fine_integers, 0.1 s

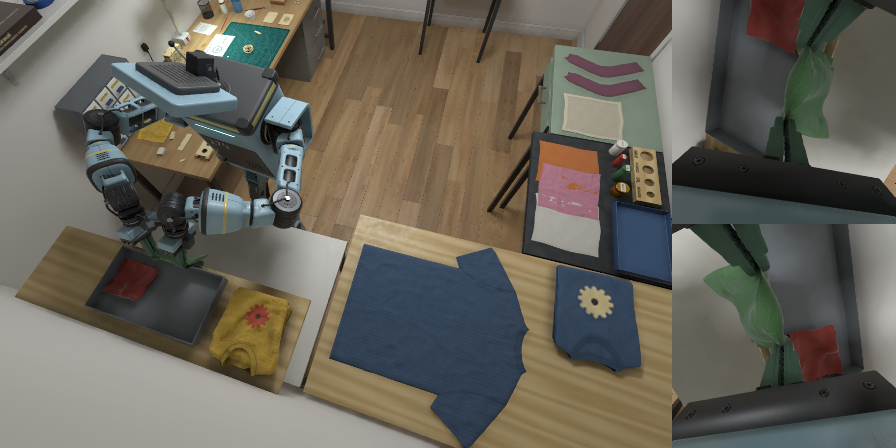R 582 40 430, 39 18 -90, 91 5 40, 3. L 568 146 430, 42 -9 -90, -90 -16 -41, 4. Base. Camera 686 805 1382, -39 -24 -89, -41 91 -7
58201,3990,42957,19616,21486,6045,349,56823,14632,43022,-21649,18797,-5667,432,0,0,0

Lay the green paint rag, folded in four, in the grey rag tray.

60696,4240,42033,19436,21148,6498,598,59315,14890,42097,-21341,18559,-6147,603,5,2,-1
